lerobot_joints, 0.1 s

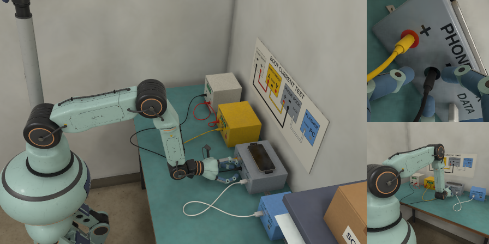R joints 8 62 103 -8 -67 62, 670 -73 41, 97 -1 -24, 11 -87 49, 37, tips 0 -27 147, 23 13 146, -23 13 147. Torso joints 291. Base. Camera 220 -968 1119, 19 74 -65, 97 -23 2
{"j1.pos": 8.4, "j2.pos": 62.0, "j3.pos": 102.6, "j4.pos": -8.1, "j5.pos": -67.5, "j6.pos": 62.1, "grip.pos": 26, "thumb_x.pos": 0.0, "thumb_y.pos": -26.8, "thumb_z.pos": 146.7, "index_x.pos": 22.8, "index_y.pos": 13.0, "index_z.pos": 146.5, "middle_x.pos": -22.6, "middle_y.pos": 13.0, "middle_z.pos": 147.0, "t1.pos": 291.2, "forward.pos": 0.0, "left.pos": 0.0, "turn_left.pos": 0.0}

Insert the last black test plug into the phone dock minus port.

{"j1.pos": 8.8, "j2.pos": 58.2, "j3.pos": 108.6, "j4.pos": -8.5, "j5.pos": -68.5, "j6.pos": 62.0, "grip.pos": 29, "thumb_x.pos": 0.0, "thumb_y.pos": -29.0, "thumb_z.pos": 146.5, "index_x.pos": 25.4, "index_y.pos": 14.4, "index_z.pos": 146.3, "middle_x.pos": -24.0, "middle_y.pos": 13.9, "middle_z.pos": 147.1, "t1.pos": 291.2, "forward.pos": 0.0, "left.pos": 0.0, "turn_left.pos": 0.0}
